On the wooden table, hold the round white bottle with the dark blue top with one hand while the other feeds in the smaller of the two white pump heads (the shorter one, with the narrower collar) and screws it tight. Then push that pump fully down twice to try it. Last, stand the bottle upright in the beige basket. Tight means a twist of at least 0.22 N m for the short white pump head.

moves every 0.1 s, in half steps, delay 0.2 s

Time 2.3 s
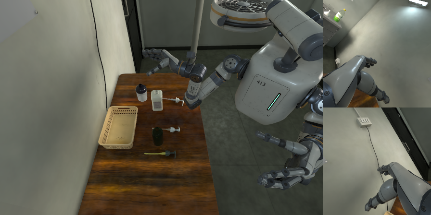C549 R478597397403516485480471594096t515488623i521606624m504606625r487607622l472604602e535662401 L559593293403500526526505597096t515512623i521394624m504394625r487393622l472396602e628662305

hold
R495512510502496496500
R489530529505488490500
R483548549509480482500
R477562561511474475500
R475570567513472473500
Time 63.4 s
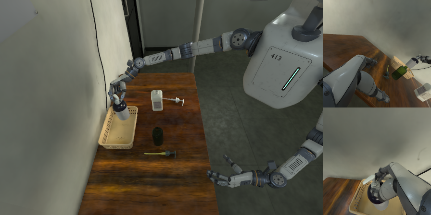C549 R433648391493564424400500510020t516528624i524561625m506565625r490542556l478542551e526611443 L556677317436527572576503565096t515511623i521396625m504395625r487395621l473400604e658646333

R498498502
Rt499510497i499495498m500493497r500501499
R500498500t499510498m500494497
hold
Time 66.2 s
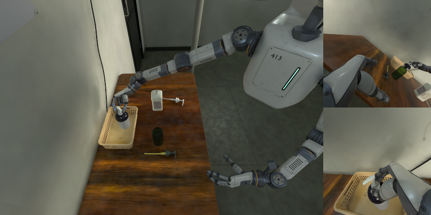C549 R433672391492564423401500510022t515527624i524562625m506566625r490543556l478542550e520613421 L556677317436527572576503565096t515511623i521396625m504395625r487395621l473400604e658646333

Rt500495500i500505500m500505500
Rt500485500i501519500m500516500r500498504l500498503
Rt500489500i500521500m500513500l500499503
Ri499519499r500498507l501498506
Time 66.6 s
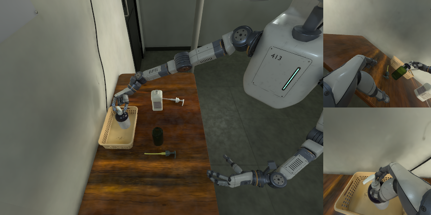C549 R433672391492564423401500510037t515520624i524570625m506573625r490542557l478541551e520613421 L556677317436527572576503565096t515511623i521396625m504395625r487395621l473400604e658646333

Ri499507500m500501500r500500504l501499503
Ri500497500r500500502l500500502
R498498502t500498500i500496501m501501500r500500502l500500502
R499490514r500499503e513518527
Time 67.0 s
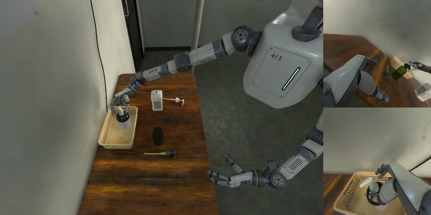C549 R433673391492564424401500510055t515513624i523585625m506581625r490541563l479539556e520613421 L556677317436527572576503565096t515511623i521396625m504395625r487395621l473400604e658646333

R501482526i500499500m500501500r500500502e527528551
R510476536r500500502l500500502e529522561
R518468545500500498500
R531462548
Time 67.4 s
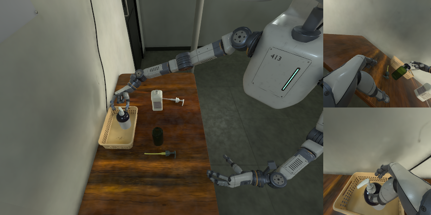C549 R434668398492564424401500511055t515512624i523582625m506582625r490540566l478539559e524617430 L556677317437527572576503565096t515511623i521396625m504395625r487395621l473400604e658646333

R543464524
R554470493e550498577
R563472477e549498566
R571466472e550484565
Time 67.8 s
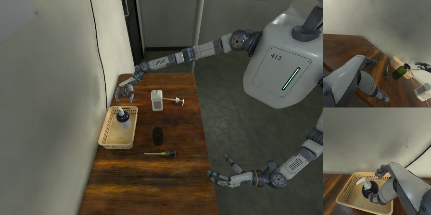C549 R444661402491564424401500511055t515512624i524582625m506582625r490540566l478539559e535617449 L556677317436527572576503565096t515511623i521396625m504395625r487395621l473400604e658646333

R575464472500498498500e541464564
R569468472e531462550
R553476477
R529486488
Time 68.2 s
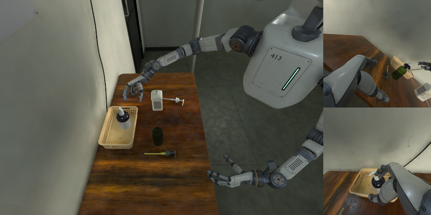C549 R457653397492565424401499511055t515512624i524582625m506582625r490540566l478539559e543611462 L556677317436527572576503565096t515511623i521396625m504395625r487395621l473400604e658646333

hold
hold
hold
hold
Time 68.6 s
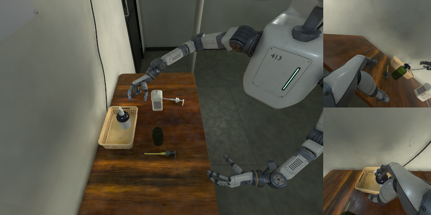C549 R460652396492564424401500510055t515512624i524582625m506582625r490540566l478539559e545610464 L556677317436527572576503565096t515511623i521396625m504395625r487395621l473400604e658646333

hold
hold
hold
hold
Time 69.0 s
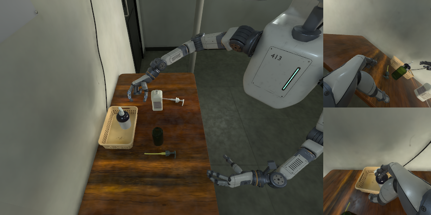C549 R460652396492564424401500510055t515512624i524582625m506582625r490540566l478539559e545610464 L556677317436527572576503565096t515511623i521396625m504395625r487395621l473400604e658646333

hold
hold
hold
hold
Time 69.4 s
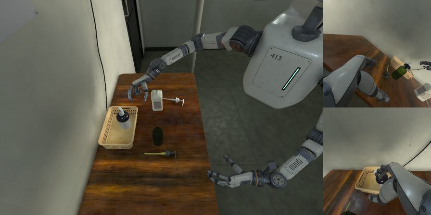C549 R460652396492564424401500510055t515512624i524582625m506582625r490540566l478539559e545610464 L556677317436527572576503565096t515511623i521396625m504395625r487395621l473400604e658646333

done
